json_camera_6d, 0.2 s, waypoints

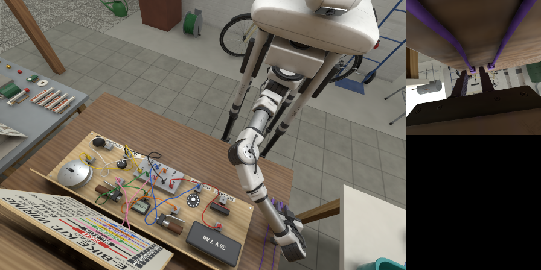R 359 324 838, 24 -30 93, -93 -34 13, 27. Base. Camera 1658, 9 -56 -83
{"arm": {"position": [0.359, 0.324, 0.838], "rotation": [-0.272, 0.894, 0.357, -0.933, -0.335, 0.130], "gripper": 0.027}, "base": [0.000, 0.000, 0.000]}

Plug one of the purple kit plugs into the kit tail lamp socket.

{"arm": {"position": [0.358, 0.326, 0.841], "rotation": [-0.272, 0.894, 0.355, -0.933, -0.335, 0.131], "gripper": 0.027}, "base": [0.000, 0.000, 0.000]}
